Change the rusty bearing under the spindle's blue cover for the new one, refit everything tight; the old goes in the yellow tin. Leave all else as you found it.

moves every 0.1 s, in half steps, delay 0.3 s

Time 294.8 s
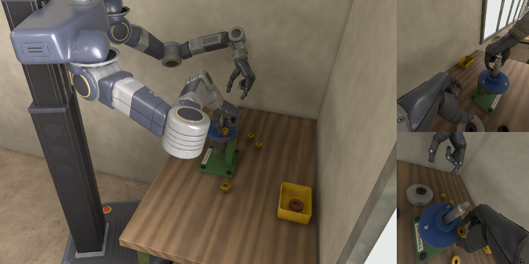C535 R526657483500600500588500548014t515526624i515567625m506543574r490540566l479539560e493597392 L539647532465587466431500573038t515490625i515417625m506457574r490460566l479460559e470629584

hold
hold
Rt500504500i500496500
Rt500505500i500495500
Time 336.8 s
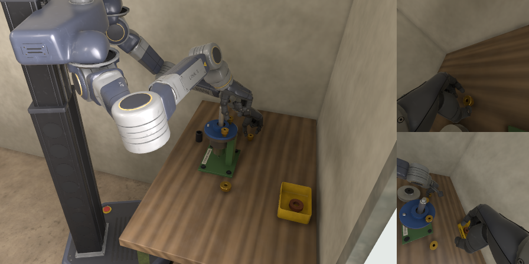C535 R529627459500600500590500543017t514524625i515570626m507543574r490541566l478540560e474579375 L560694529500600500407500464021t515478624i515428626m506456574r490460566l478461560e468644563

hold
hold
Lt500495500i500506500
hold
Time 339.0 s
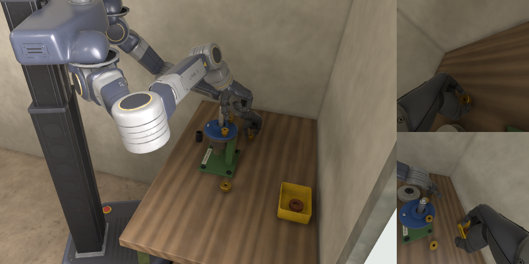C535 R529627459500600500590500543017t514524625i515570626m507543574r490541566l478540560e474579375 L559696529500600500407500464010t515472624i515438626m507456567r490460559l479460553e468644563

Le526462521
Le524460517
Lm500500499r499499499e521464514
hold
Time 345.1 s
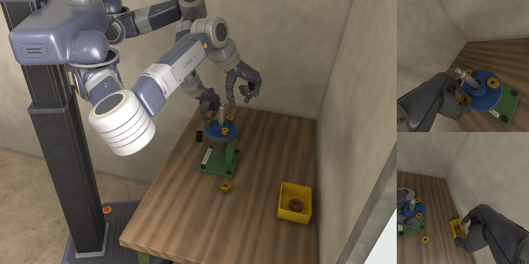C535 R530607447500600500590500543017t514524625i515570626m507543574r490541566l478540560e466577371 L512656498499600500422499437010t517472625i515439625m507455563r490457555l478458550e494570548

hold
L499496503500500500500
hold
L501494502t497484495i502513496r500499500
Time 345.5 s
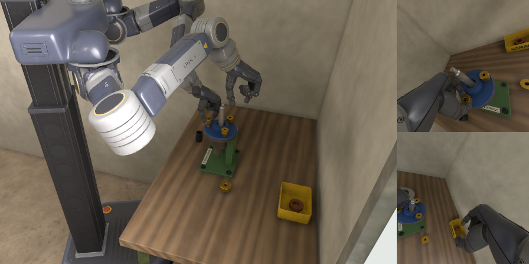C535 R530607447500600500590500543017t514524625i515570626m507543574r490541566l478540560e466577371 L512655498499600500407499464010t517472625i515439625m507455563r490457555l478458550e492567556

L501492502
L499498503500500500500
hold
hold
hold
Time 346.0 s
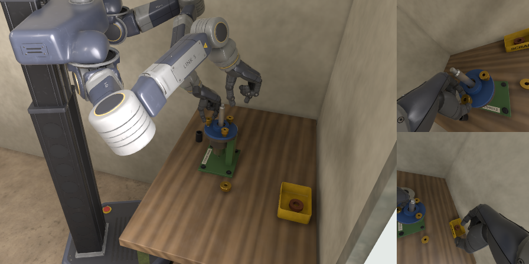C535 R530607447500600500590500543017t514524625i515570626m507543574r490541566l478540560e466577371 L512655498499600500407499464011t517472625i515438626m507455563r490457556l478458550e492567556

L499498503
hold
Lt498485496
Lt499493498i501506498
L499498503499498498500t500501500i500499500
L498498501499478498500t500502500i500498500
L498498501498448501500t500502500i500497500e511520463
L498500501498428501500t500502500i500497500
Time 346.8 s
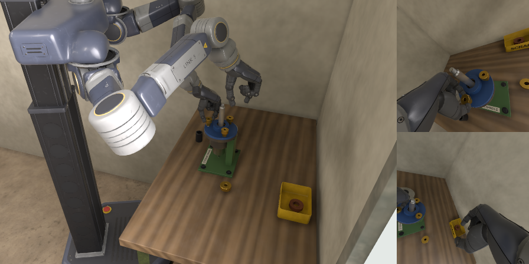C535 R530607447500600500590500543017t514524625i515570626m507543574r490541566l478540560e466577371 L512655498499600500407499464011t516472625i515438626m507455563r490457556l478458550e492567556

L498500501500422500500e512528450
L496500501500422500500
L496500499500422500500t500499500i500498500m500501505r500501502l500501501
L484500503500444500500t499498500m500502507r500502506l501502505e502510474
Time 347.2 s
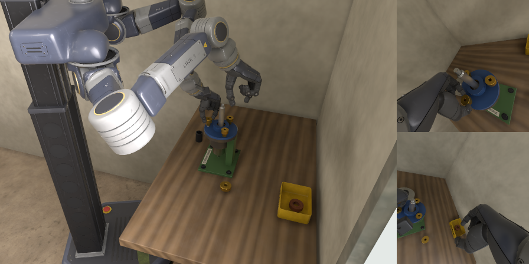C535 R530607447500600500590500543017t514524625i515570626m507543574r490541566l478540560e466577371 L512655498500600499424499435016t516476625i515435626m507455563r490457556l478458550e494571550

L469500508500476500500m499501509r500502504l500502504e496482482
L475498495m500502504r500501507l501502506e496482482
L498498473m500501503r500501505e499500471
L523498474m500500502r500501505l501501504e500506473
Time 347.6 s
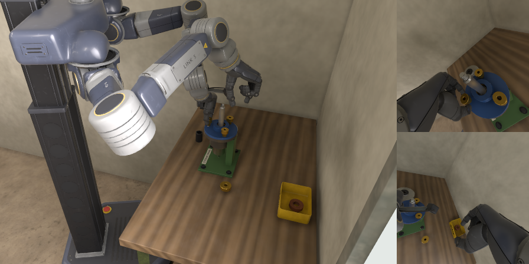C535 R530607447500600500590500543017t514524625i515570626m507543574r490541566l478540560e466577371 L511656497500600499466499406016t516476625i515433626m507456565r490457557l478459551e496575542

L541500489r500500502
L541500510i502510499r500500501
L518500532i502511498m500499501
L489500539i500503499m500499501
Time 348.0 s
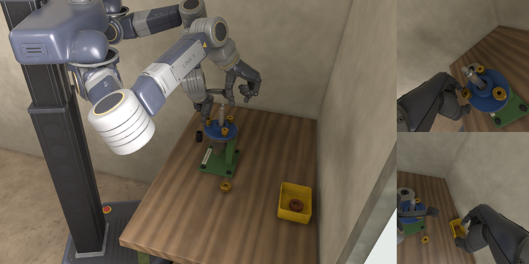C535 R530607447500600500590500543017t514524625i515570626m507543574r490541566l478540560e466577371 L509655495500600500472500404018t515474625i514425626m507458572r490460565l479461558e495574537

L463498530m500499501
L456498508i499498500e499492503
L461500483t493494499
L486500469t495493498
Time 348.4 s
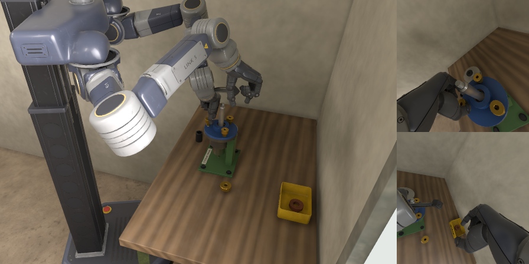C535 R531607447499600500590500543017t514524625i515570626m507543574r490541566l478540560e466577371 L514656499500600499471499404014t517475625i516435625m506457573r490460566l479461559e495573542

L516500464t499498499
L534498481
L543500503i501507500
L528500523i502510499
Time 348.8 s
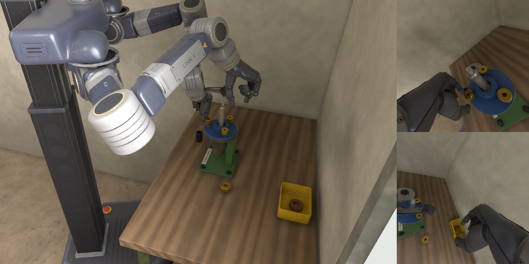C535 R530607447500600500590500543017t514524625i515570626m507543574r490541566l478540560e466577371 L508656496500600499471499404014t514474624i515433625m506456574r490460566l479461559e495573540

L499500538e498488528
L473498534i500501500
L455498516
L456500495
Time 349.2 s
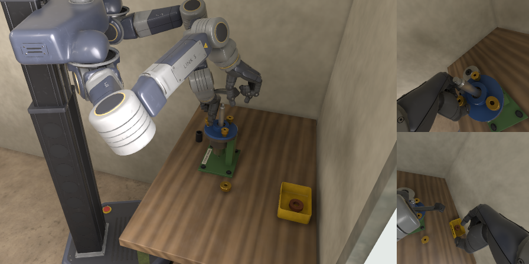C535 R531607447500600500590500543017t514524625i515570626m507543574r490541566l478540560e466577371 L515656496499600499471499404014t514473624i515432625m507456574r490460566l479461559e495575540

L475500472t495494499
L504498465
L531498473t500499500
L542500493t501500500e499500492
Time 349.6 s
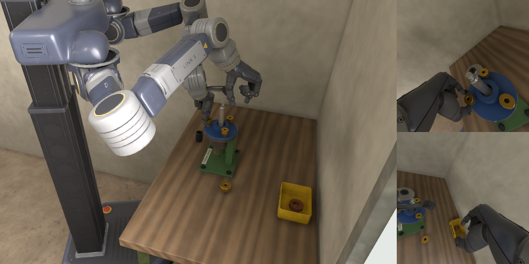C535 R530607447500600500591500543017t514524625i515570626m507543574r490541566l478540560e466577371 L508656499500600499471499404016t516476624i515433626m507456574r490460566l479461559e495573542

L536500516i502509499
L511498534i501508498
L481498540i500502499
L463498522
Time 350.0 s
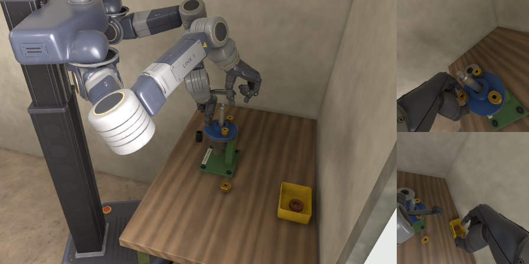C535 R530607447500600500590500543017t514524625i515570626m507543574r490541566l478540560e466577371 L513656495500600500471499404016t514473624i514427626m507456574r490460566l479461559e495574538

L454500502t496498500i500498501
L465500482t493494500e500502475
L491500465t496495499e500504460
L519500469t500499500
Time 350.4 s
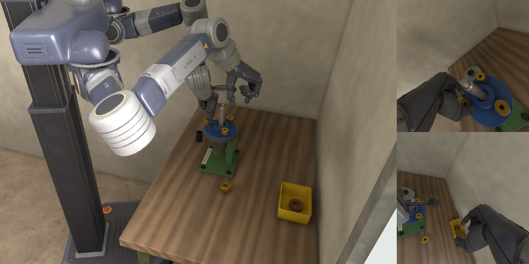C535 R530607447500600500591500543017t514524625i515570626m507543574r490541566l478540560e466577371 L512656500500600499471499404018t521478625i515434625m507456574r490460566l479461559e495573543

L539500485500500500500
L540500506i502509499
L522500529i501510498
L494500540i500504499
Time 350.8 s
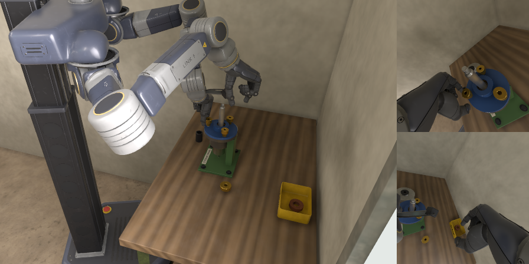C535 R530607447500600500590500543017t514524625i515570626m507543574r490541566l478540560e466577371 L509656495500600500471500404017t514473624i514425626m507456574r490460566l479461559e495574538

L466498532i499500500e498488526
L455498510e499494503
L458500486t493495499i500499500e501502483
L482500470t494493498i500499500e501508470
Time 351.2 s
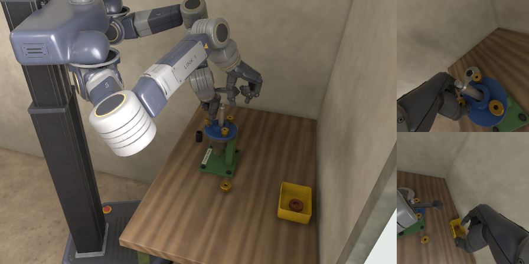C535 R531607447499600500590500543017t514524625i515570626m507543574r490541566l478540560e466577371 L514656499500600500471500404014t516475625i515435625m507456574r490460566l479461559e495574542

L512500465t498498499e501510468
L531500480t501500500e500508481
L544500499i501506499e500500500
L531500519i502510499
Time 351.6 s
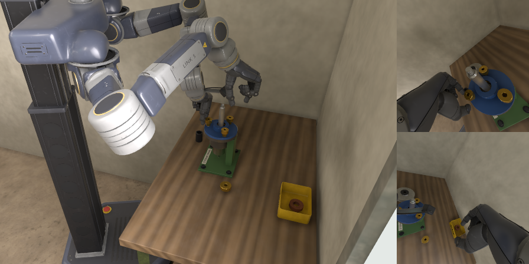C535 R530607447500600500590500543017t514524625i515570626m507543574r490541566l478540560e466577371 L508656497500600500471500404014t514474624i515433625m507456574r490460566l479461559e495573539

L504498539
L475498535i500501500
L458498520
L459500509t495497499
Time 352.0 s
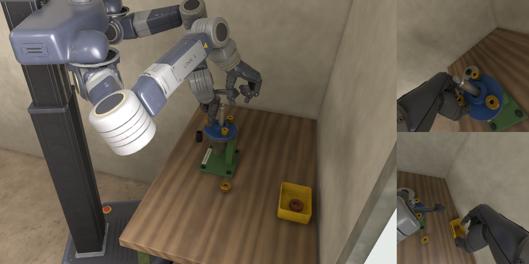C535 R531607447500600500590500543017t514524625i515570626m507543574r490541566l478540560e466577371 L515656496500600500471500404014t515474624i515432625m507456574r490460566l479461559e495574539

L477500507t493493499
L493498504t496494499
Lt500498500
Lt501500500
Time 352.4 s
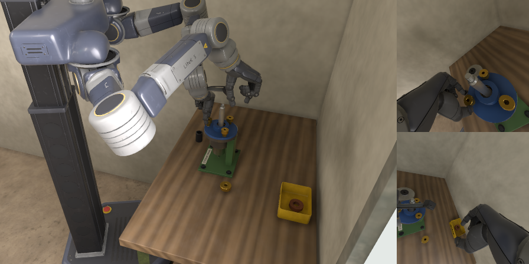C535 R530607447500600500591500543017t514524625i515570626m507543574r490541566l478540560e466577371 L509656500500600499471499404018t517478625i515433625m507456574r490460566l479461559e495573543

hold
Lt502501500
L497500499
hold
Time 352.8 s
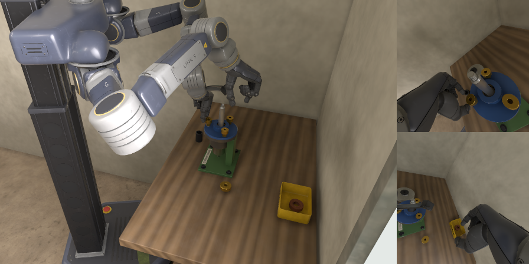C535 R530607447500600500590500543017t514524625i515570626m507543574r490541566l478540560e466577371 L508656501500600500471500404013t514473624i515433625m507456574r490460566l479461559e495573543

hold
L497500499
L494500481
L494498466e500502466
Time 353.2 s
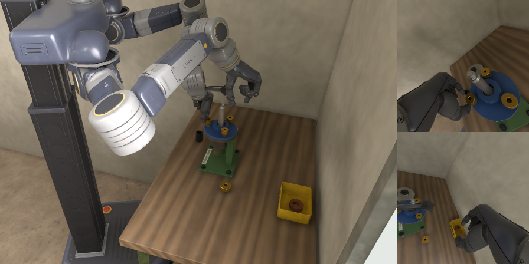C535 R530607447500600500590500543017t514524625i515570626m507543574r490541566l478540560e466577371 L508656500500600500471500404014t515474624i515433625m507456574r490460566l479461559e495573543

L513498467
L533498479
L540500502
L530502522i502512499
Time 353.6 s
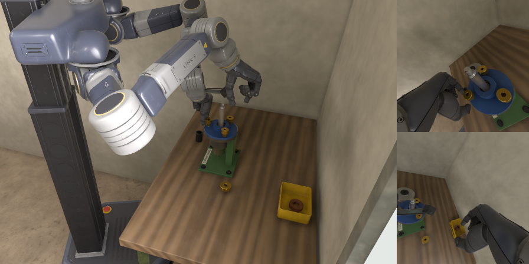C535 R530607447500600500590500543017t514524625i515570626m507543574r490541566l478540560e466577371 L508656496500600500471500404015t515474624i515432626m507456574r490460566l479461559e495574539

L503500537t499500500i501508499
L474498538i500502500
L459498517i500499500e498490513
L455498495t496496499i500498500e499494490
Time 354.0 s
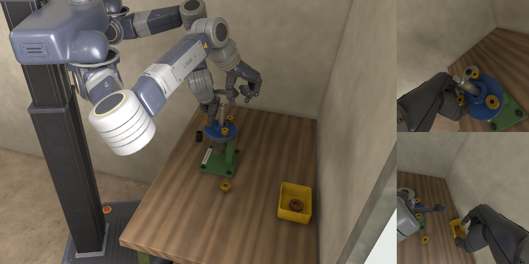C535 R530607447500600500590500543017t514524625i515570626m507543574r490541566l478540560e466577371 L515656496500600500471500404015t516474624i515432625m507456574r490460566l479461559e495575539

L473498475t495493499e501504468
L501500462t499497500
L527502473
L543500491t501501500
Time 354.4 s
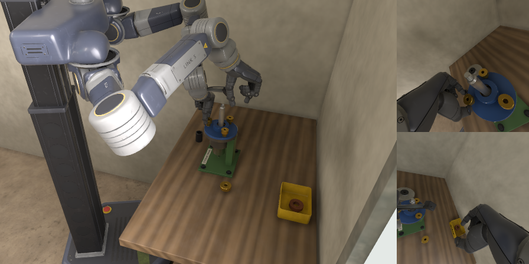C535 R530607447500600500590500543017t514524625i515570626m507543574r490541566l478540560e466577371 L508656499500600500471500404016t516476625i515434625m507456574r490460566l479461559e495573542

L536500514i502510499
L515500533i501510499
L484498536i500502500e498488528
L462498527e498488520
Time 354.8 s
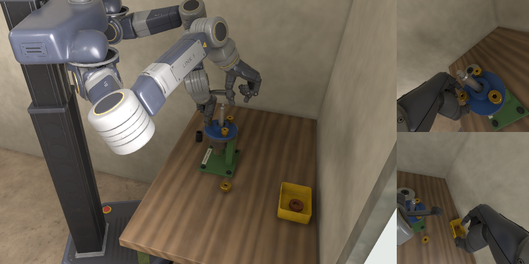C535 R530607447500600500590500543017t514524625i515570626m507543574r490541566l478540560e466577371 L513656494500600500471500404017t515473624i514426626m506456574r490460566l479461559e495575537

L457500503t497499500i499498500e500500500
L463500482t494495499e501508477
L492500467t496495499i500499500e501506468
L519498467t499498500
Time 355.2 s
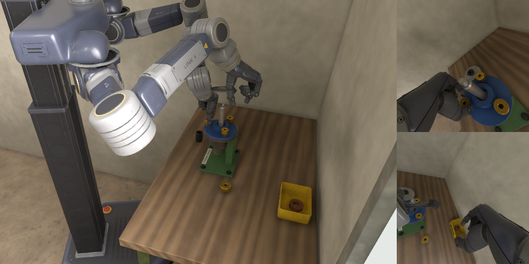C535 R530607447500600500590500543017t514524625i515570626m507543574r490541566l478540560e466577371 L512656500500600499471499404018t520478625i515434625m507456574r490460566l479461559e495573543

L537498484t501500500
L544500505i502509499
L523502526i502511499
L496500539i500505499
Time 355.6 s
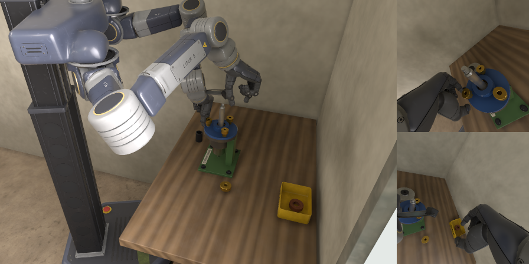C535 R530607447500600500590500543017t514524625i515570626m507543574r490541566l478540560e466577371 L509656495500600500471500404018t514473624i514425626m507456574r490460566l479461559e495574537

L470498531i499500500e498488526
L456498514e498490507
L459498490t495496499
L478498469t495494499i500499500
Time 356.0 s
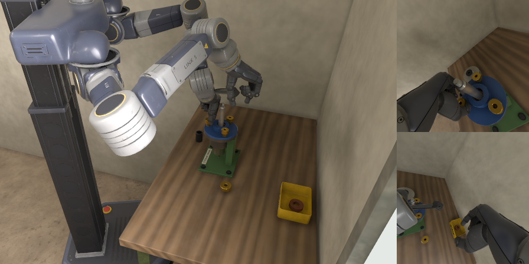C535 R531607447499600500590500543017t514524625i515570626m507543574r490541566l478540560e466577371 L514656498500600500471500404014t516474624i516434625m506456574r490460566l479461559e495574542

L508500466
L532500475t500499500
L543500497t501501500
L535500518i502511499
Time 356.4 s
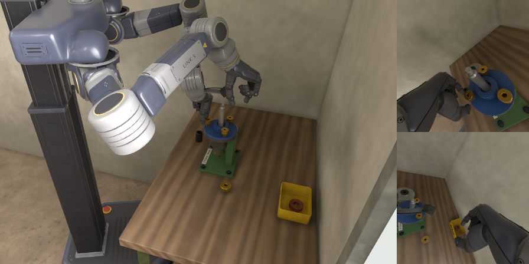C535 R530607447500600500590500543017t514524625i515570626m507543574r490541566l478540560e466577371 L508656496500600500471500404014t515474624i515433625m507456574r490460566l479461559e495574539

L507500536i501508499e499488530
L477498539i500502500
L458498520i500499500
L453500498t496497500
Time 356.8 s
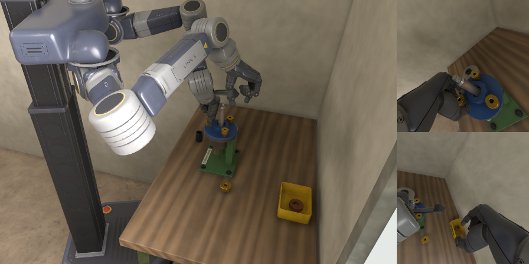C535 R530607447500600500590500543017t514524625i515570626m507543574r490541566l478540560e466577371 L515656496500600500471500404015t515474624i515432625m507456574r490460566l479461559e495575539

L472500477t494494500
L499498463
L524500471t500499500e499504471
L542500487
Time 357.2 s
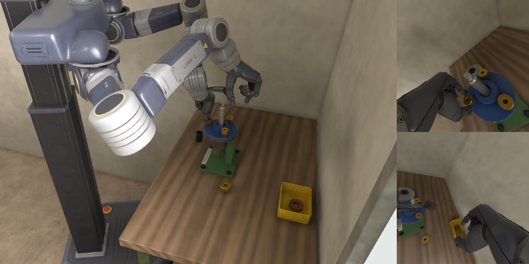C535 R530607447500600500591500543017t514524625i515570626m507543574r490541566l478540560e466577371 L509656499500600500471500404017t516476624i515433625m507456574r490460566l479461559e495573542

L537500509i502509499
L517500533i501510499
L489498539i500503500
L465498530i499500500
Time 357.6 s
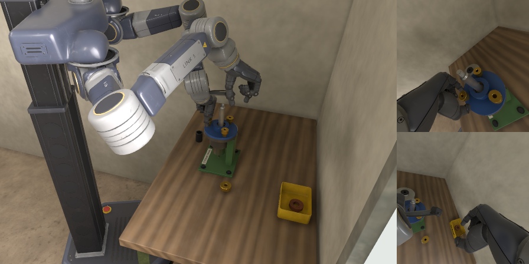C535 R530607447500600500590500543017t514524625i515570626m507543574r490541566l478540560e466577371 L513656494500600500471500404017t515473625i514426626m506456574r490460566l479461559e495574537

L456500506e499496498
L459500484t493495499i500499500e500498479
L486498469t495494499i500499500
L516500464t499499500
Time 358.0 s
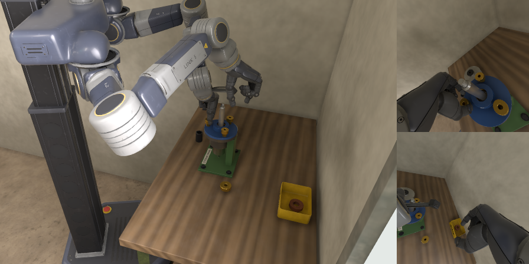C535 R530607447500600500591500543017t514524625i515570626m507543574r490541566l478540560e466577371 L512656500500600499471499404018t521478625i515434625m507456574r490460566l479461559e495573543

L534500481
L542500501t501501500i501508499
L526500523i502511499
L504500539e499488536
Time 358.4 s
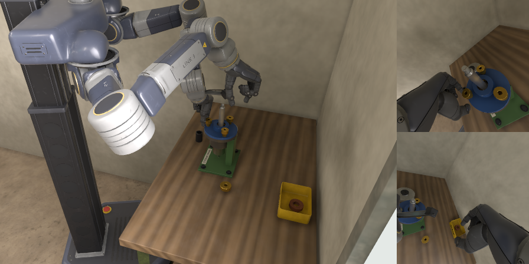C535 R530607447500600500590500543017t514524625i515570626m507543574r490541566l478540560e466577371 L509656495500600500471500404017t514473624i514425626m507456574r490460566l479461559e495574537

L494498529i500501500
L494498514
hold
Lt498496499i500499500
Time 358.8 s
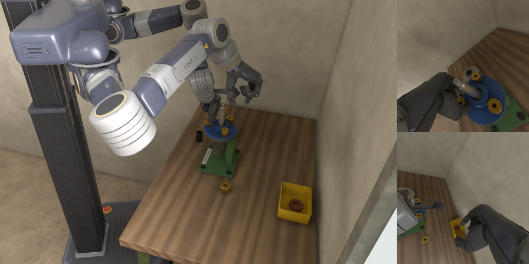C535 R531607447499600500590500543017t514524625i515570626m507543574r490541566l478540560e466577371 L515656498500600500471500404014t515474624i515434625m507456574r490460566l479461559e495574541

L495500504t497495499
L475500508t497494499
L458500507t497494499
L458500492t494493499
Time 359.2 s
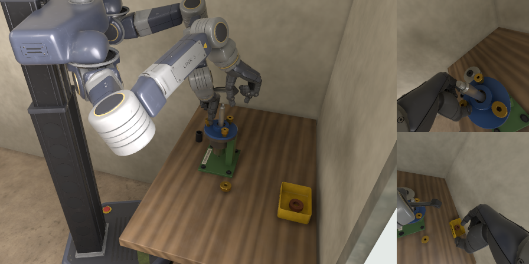C535 R530607447500600500590500543017t514524625i515570626m507543574r490541566l478540560e466577371 L515656499500600499471499404017t517477625i515433625m507456574r490460566l479461559e495573542

L473498473t494491498
L504498465t498497499e499504465
L531500471t501502500
L542500493
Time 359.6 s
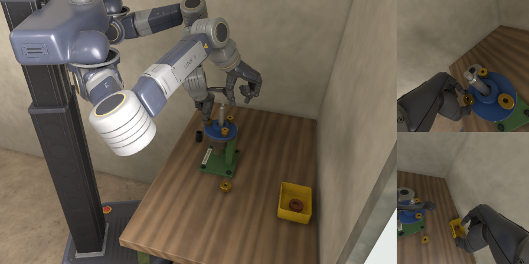C535 R530607447500600500590500543017t514524625i515570626m507543574r490541566l478540560e466577371 L509656499500600500471500404015t515474624i515433625m506456574r490460566l479461559e495574542

L536500516i502510499
L511500534i501509499
L481498540i500502500
L461498523e498490515
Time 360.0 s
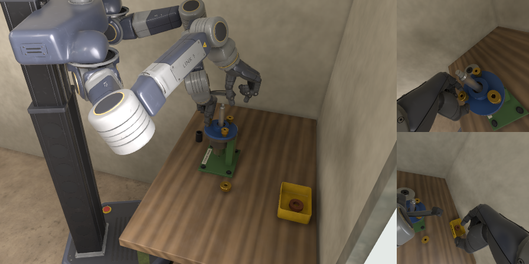C535 R530607447500600500590500543017t514524625i515570626m507543574r490541566l478540560e466577371 L513656494500600500471500404016t514472624i514427626m507456574r490460566l479461559e495575537

L453500502t497498500e499492496
L466500479t494494500i500499500
L495498464
L522500470t500499500
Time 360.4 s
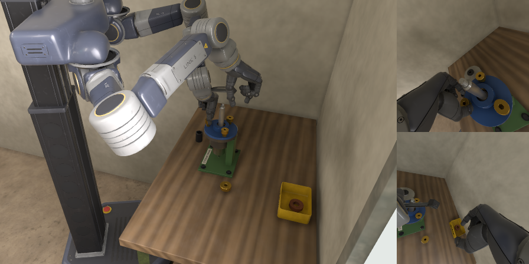C535 R530607447500600500590500543017t514524625i515570626m507543574r490541566l478540560e466577371 L512656499500600499471499404019t520479625i515434626m507456574r490460566l479461559e495573543

L539500485
L538500507i502509499
L522500529i501510499
L493498538i500504499e498486534
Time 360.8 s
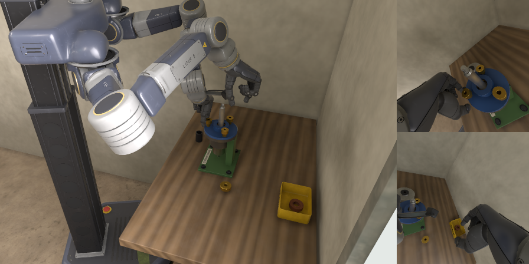C535 R530607447500600500590500543017t514524625i515570626m507543574r490541566l478540560e466577371 L509656495500600500471500404017t514473625i514425626m507456574r490460566l479461559e495575537

L466498532i499500500e498486526
L457498509e499496504
L458500488t494496499e501504483
L482500470t495494499i500499500e501508468
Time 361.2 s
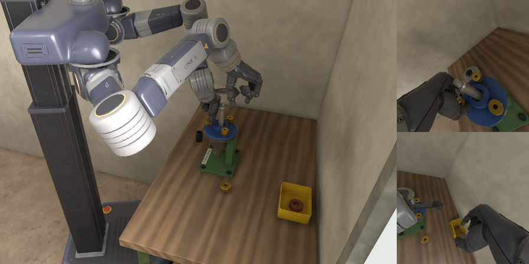C535 R531607447499600500590500543017t514524625i515570626m507543574r490541566l478540560e466577371 L514657498500600499471499404014t516474625i515434625m507456574r490460566l479461559e495574541

L511500463t498498499
L533500479t500499500
L544500499t501501500i501507499
L530500522t501501500i502511498
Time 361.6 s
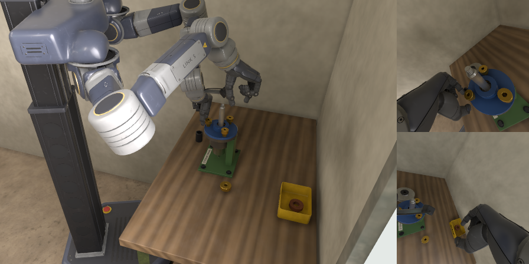C535 R530607447500600500590500543017t514524625i515570626m507543574r490541566l478540560e466577371 L508656496500600500471500404014t515474625i515433626m507456574r490460566l479461559e495574539

L504500539i501507499
L475498533i500501500e498486528
L457498518
L456500495t496497500
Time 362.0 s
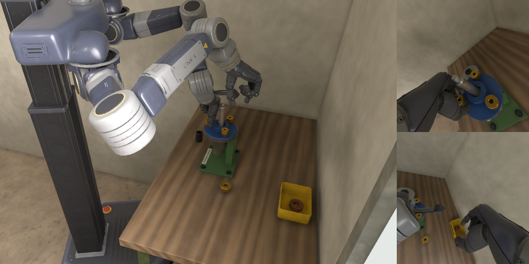C535 R531607447500600500590500543017t514524625i515570626m507543574r490541566l478540560e466577371 L515657496500600500471500404014t515474624i515432625m507456574r490460566l479461559e495575539

L471500476t495494499i500499500
L502498466
L528500470t500499500
L541500491
